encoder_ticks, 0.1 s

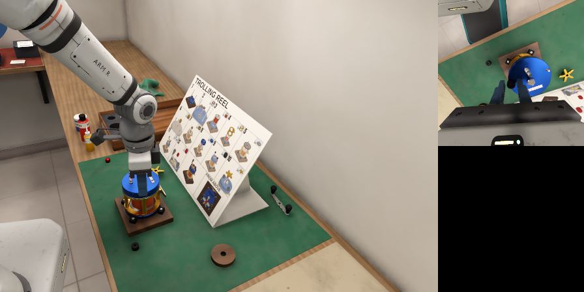R joints -38 11 131 0 38 -141, 352 231 933, 0 0 -100, 1 100 0, 26. Torso joints 471. Base. Camera 365 -365 1450, 23 80 -55, 97 -23 7
1612,2179,3538,2048,2477,445,26,471,0,0,2048

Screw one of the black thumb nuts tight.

1612,2178,3537,2048,2479,444,0,471,0,0,2048
